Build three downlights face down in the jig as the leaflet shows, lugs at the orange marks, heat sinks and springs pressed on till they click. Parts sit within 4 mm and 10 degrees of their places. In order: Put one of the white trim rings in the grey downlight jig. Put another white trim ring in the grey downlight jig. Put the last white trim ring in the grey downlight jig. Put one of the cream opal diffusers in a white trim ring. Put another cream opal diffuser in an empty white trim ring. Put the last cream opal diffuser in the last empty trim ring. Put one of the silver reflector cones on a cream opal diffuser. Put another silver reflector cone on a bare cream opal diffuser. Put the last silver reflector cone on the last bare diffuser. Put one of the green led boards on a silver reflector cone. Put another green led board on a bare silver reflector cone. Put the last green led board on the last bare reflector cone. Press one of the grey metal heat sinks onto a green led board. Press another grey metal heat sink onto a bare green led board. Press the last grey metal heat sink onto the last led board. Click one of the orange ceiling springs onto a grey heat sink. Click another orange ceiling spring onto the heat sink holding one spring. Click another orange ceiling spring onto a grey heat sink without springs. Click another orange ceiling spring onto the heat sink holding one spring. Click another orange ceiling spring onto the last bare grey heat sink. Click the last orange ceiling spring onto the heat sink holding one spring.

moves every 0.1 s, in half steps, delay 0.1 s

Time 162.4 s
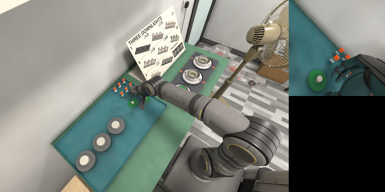C560 R481652333501600500420501560028t513519604i520560605m505560605e558582268

R477546509
R494530506
hold
hold
hold
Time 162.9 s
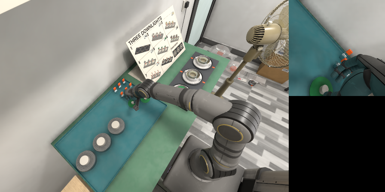C560 R475660335500600500419500559028t513519604i520560605m505560605e556585277

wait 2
R502508501
R502518501
R502526501
R499528502
R499524502
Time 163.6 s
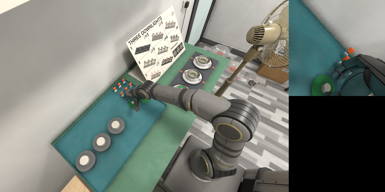C560 R475663335500600500419500559028t513519604i520560605m505560605e555585278

R500518500
R502510501
hold
hold
R499500502
